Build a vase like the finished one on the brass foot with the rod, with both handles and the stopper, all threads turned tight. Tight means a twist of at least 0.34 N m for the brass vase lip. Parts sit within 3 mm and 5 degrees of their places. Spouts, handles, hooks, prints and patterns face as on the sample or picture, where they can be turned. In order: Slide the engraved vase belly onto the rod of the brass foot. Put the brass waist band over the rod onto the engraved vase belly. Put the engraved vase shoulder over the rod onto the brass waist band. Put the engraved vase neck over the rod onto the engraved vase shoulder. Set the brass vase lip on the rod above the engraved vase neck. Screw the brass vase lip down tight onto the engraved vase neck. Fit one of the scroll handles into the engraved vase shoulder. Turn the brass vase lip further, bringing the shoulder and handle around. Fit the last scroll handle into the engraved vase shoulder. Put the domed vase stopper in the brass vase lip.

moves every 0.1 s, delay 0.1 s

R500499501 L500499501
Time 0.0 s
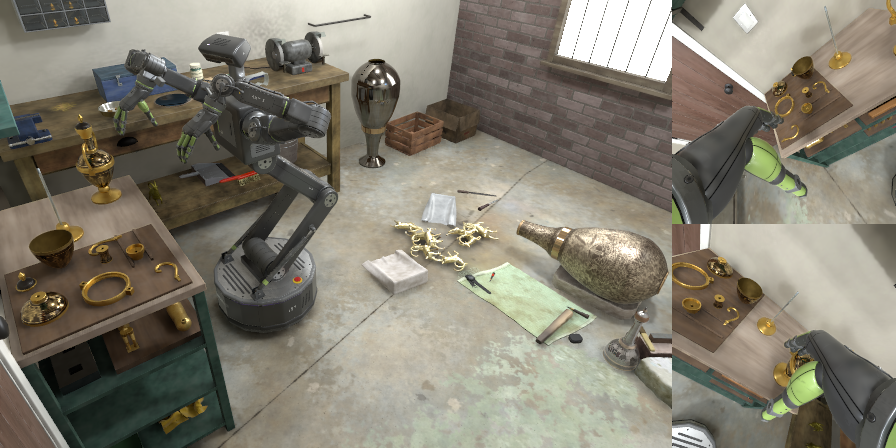C536 R327667632500600500420500441096t515488623i521606624m504606625r487607622l472604602e308634713 L395666578500600501580499560096t515512623i521394624m504394625r487393622l472396602e484646594

R500497501 L500497501
R500492501e500493500 L500492501e500494500
R500486502e500486500 L499486502e500487500
R500480502e500481500 L499479502e500481500
R499476502e501479499 L500475501e500478501
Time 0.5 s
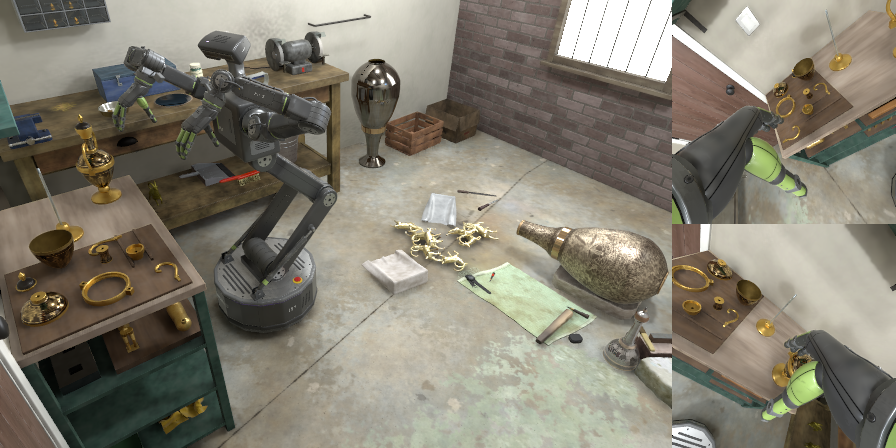C536 R327663632500600500420500441096t515488623i521606624m504606625r487607622l472604602e308631713 L395661578500600501580499560096t515512623i521394624m504394625r487393622l472396602e484643594

R500474501e502477499 L500473501e500477501
R500476501e501478499 L500476501e500479500
R500479501e500479499 L500479502e500480499
R500479501e500479499 L500479502e500480499
R500479501e500479500 L500478501e500480500
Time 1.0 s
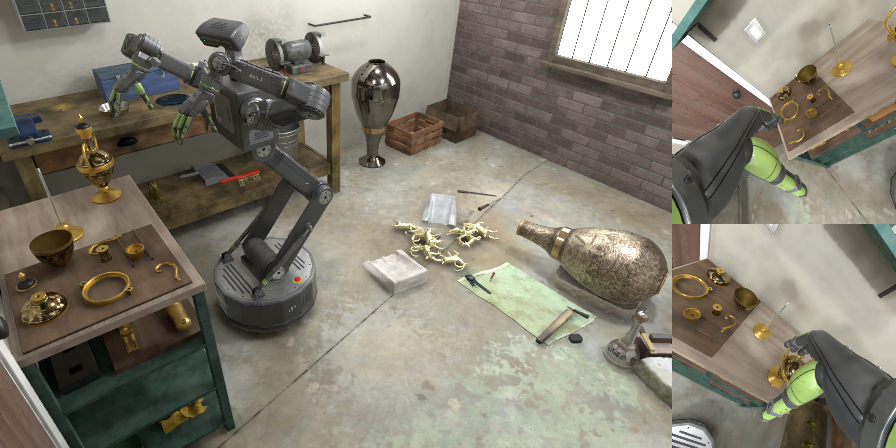C536 R327651632500600500420500441096t515488623i521606624m504606625r487607622l472604602e308620713 L395649578500600501580499560096t515512623i521394624m504394625r487393622l472396602e484630595

R500479502e500479500 L500478501e500480500
R500479502e500479500 L500479502e500480499
R500477502e500478499 L500478502e500479499
R500477501e500478499 L500477502e500479500
R500477501e501478499 L500476502e500479500
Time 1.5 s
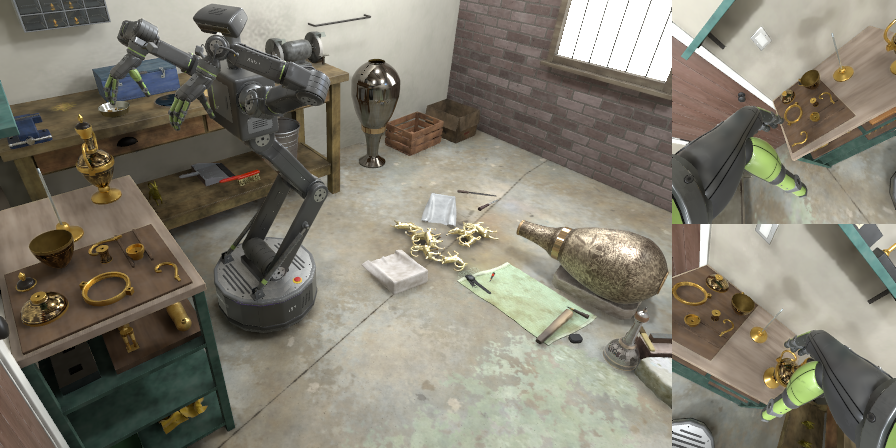C536 R327639632500600500420500441096t515488623i521606624m504606625r487607622l472604602e308608713 L395637578500600501580499560096t515512623i521394624m504394625r487393622l472396602e484619595

R500478502e500479500 L500477502e500480500
R500481502e500480500 L500481501e500482499
R500485502e498482499 L500485502e501486497
R501491502e498489499 L500491502e501492497
hold
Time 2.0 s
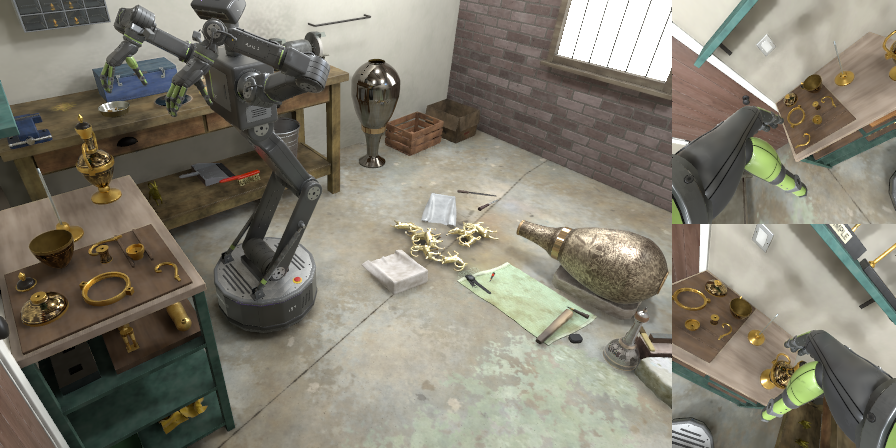C536 R327629632500600500420500441096t515488623i521606624m504606625r487607622l472604602e308597713 L394628578500600501580499560096t515512623i521394624m504394625r487393622l472396602e484608594

hold
hold
hold
hold
hold
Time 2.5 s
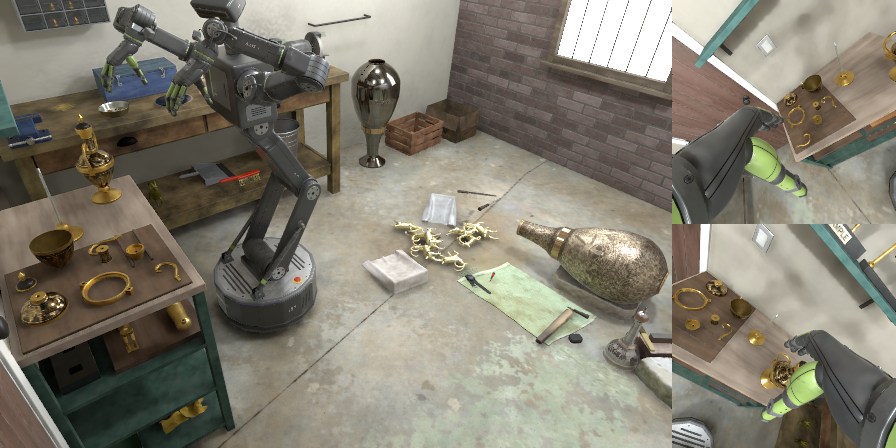C536 R327629632500600500420500440096t515488623i521606624m504606625r487607622l472604602e308596713 L395628578500600501580499560096t515512623i521394624m504394625r487393622l472396602e485608594

R501499501499501499500
R503500500498501497500
R506501500497502494500e500500501
R509502499497503491500e500499502
R511503499496504489500e499500502
R513503498495505487500e498502502
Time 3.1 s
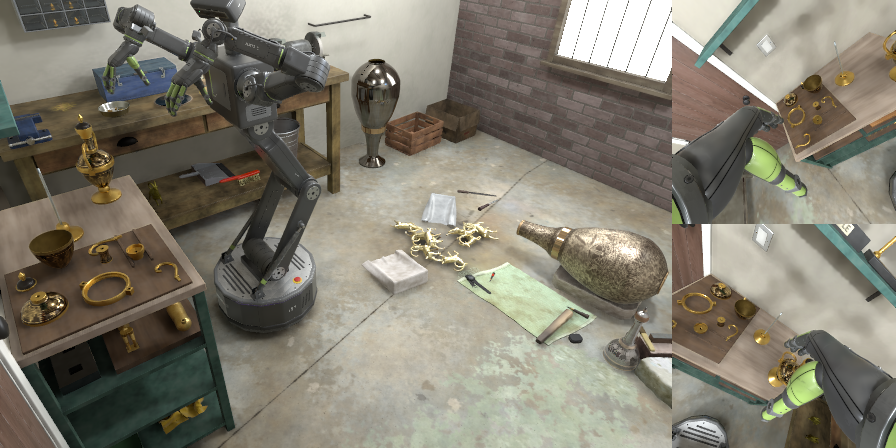C536 R330630631508600496418505443096t515488623i521606624m504606625r487607622l472604602e308597713 L394628578500600501580499560096t515512623i521394624m504394625r487393622l472396602e484608594

R516503497494507484500e498502502
R519501496494509481500e498502503
R521500496494510478500e497502503
R523498496494512475500e497503504
R524496496494514472500e497503505
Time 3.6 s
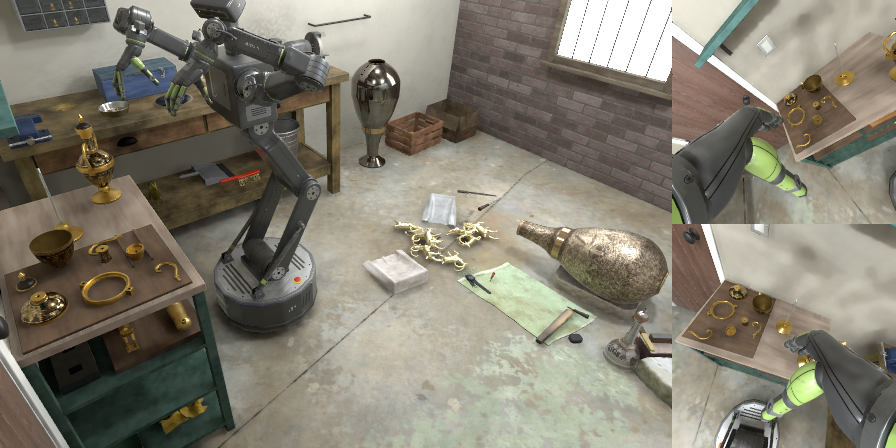C536 R340632628537591483416526453096t515488623i521606624m504606625r487607622l472604602e307598715 L394628578500600501580499560096t515512623i521394624m504394625r487393622l472396602e484608594

R525494496495516470500e496504505
R525490496497517467500e496503505
R525486496499519465500e496503506
R523483496501521462500e496504506
R521479495503522459500e496504507
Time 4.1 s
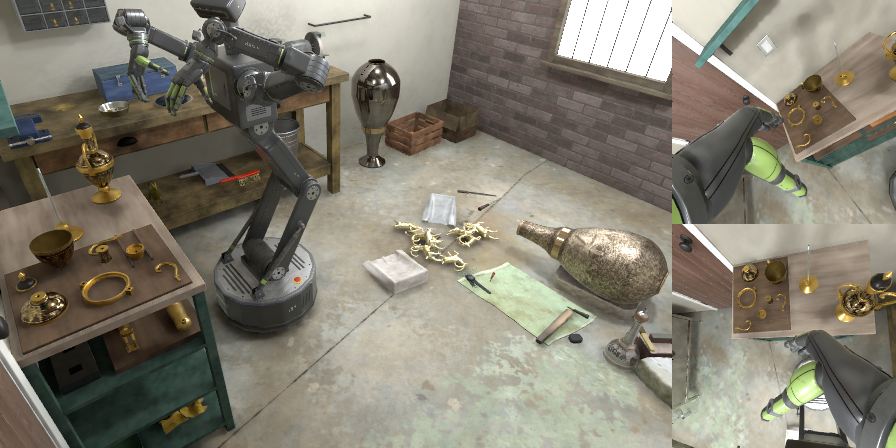C536 R355627624572556460432569475096t515488623i521606624m504606625r487607622l472604602e305599718 L394628578500600501580499560096t515512623i521394624m504394625r487393622l472396602e484608594

R517476495505524457500e495505507
R513472495508525455500e495505508
R509471495510525452500e496504508
R503470494513525450500e495506508
R497469494516524448500e495506508
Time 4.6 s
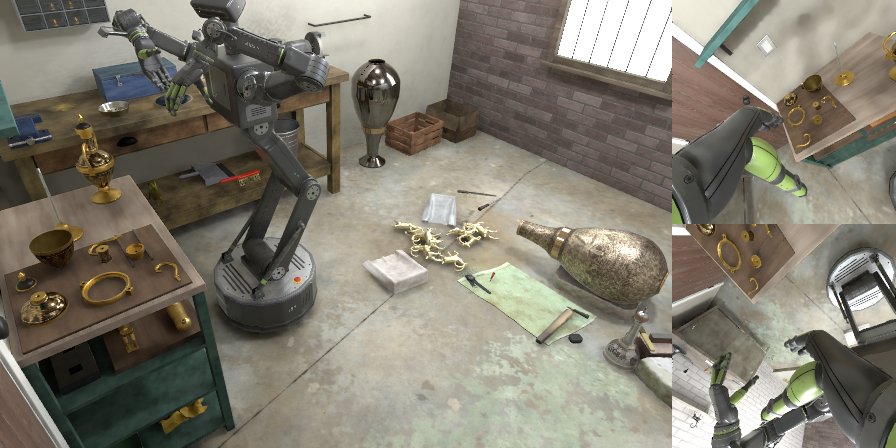C536 R363612619570501428501600502096t515488623i521606624m504606625r487607622l472604602e302601722 L394628578500600501580499560096t515512623i521394624m504394625r487393622l472396602e484608594

R491469494518523446500e495506508
R486471494520522444500e495507509
R481473495522521442500
R476476495523519441500
R473479495523517440500
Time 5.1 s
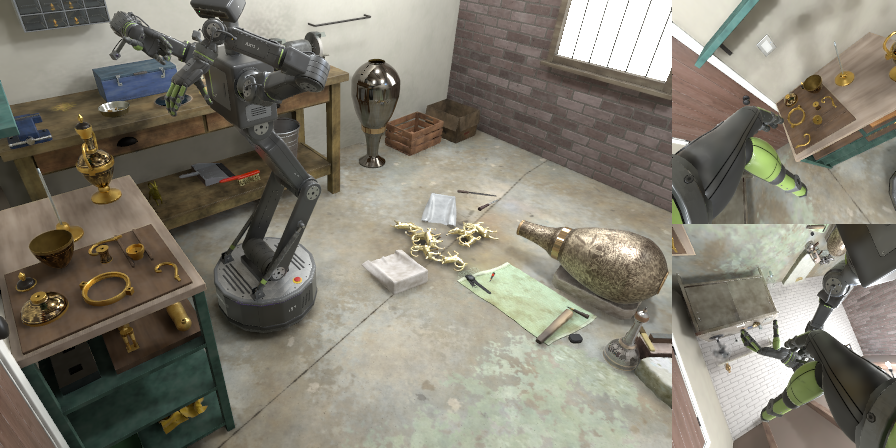C536 R355596614520485403588547511096t515488623i521606624m504606625r487607622l472604602e300604727 L394628578500600501580499560096t515512623i521394624m504394625r487393622l472396602e484608594

R469483494522516437500
R471488490520516438500
R479496483514516449500
R490504478509517463500
R497510477507517473500
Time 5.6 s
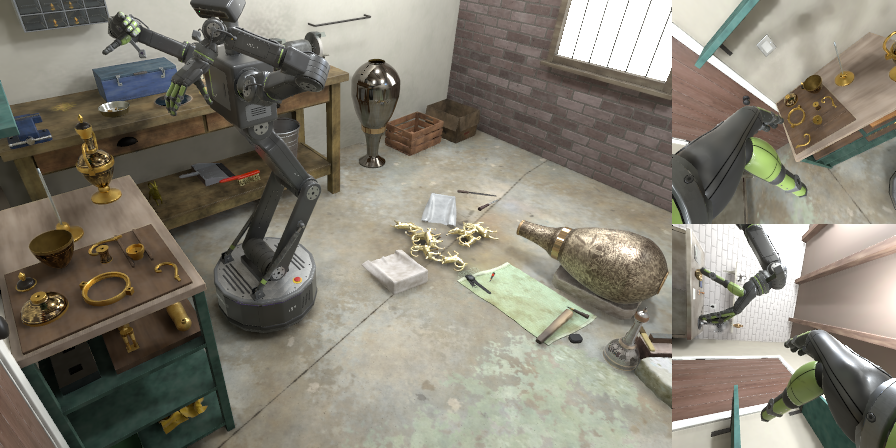C536 R340590608490520403581444480096t515488623i521606624m504606625r487607622l472604602e299607729 L394628578500600501580499560096t515512623i521394624m504394625r487393622l472396602e484608594

R498516479508517477500
R498521483509517479500e503506475
R498526487510517480500e503507475
R498530492512517482500e504507476
R498532496512516483500e505506478
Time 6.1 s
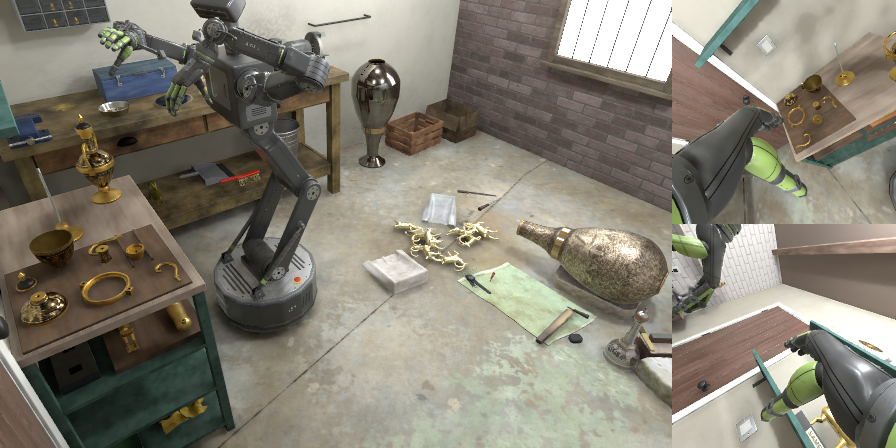C536 R337601597475544414538423449096t515488623i521606624m504606625r487607622l472604602e300609716 L395628578500600501580499560096t515512623i521394624m504394625r487393622l472396602e484608594

R497534501513517483500e505505481
R492535507515519481500e504504485
R486535515516520478500
R483535521516521477500
R483534525516521478500
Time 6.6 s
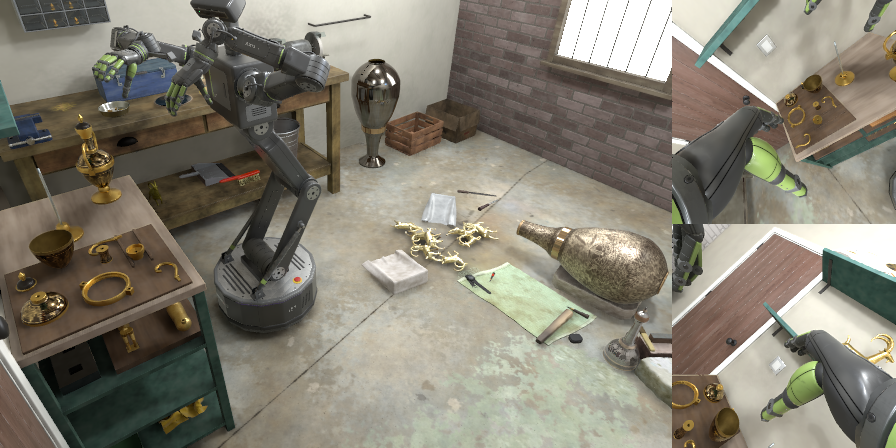C536 R333621599472574439490434425096t515488623i521606624m504606625r487607622l472604602e302612708 L395628578500600501580499560096t515512623i521394624m504394625r487393622l472396602e484608594

R487532527515521480500
R490529529515520482500
R494526529515518485500
R496522529514516488500
R497519528513514490500
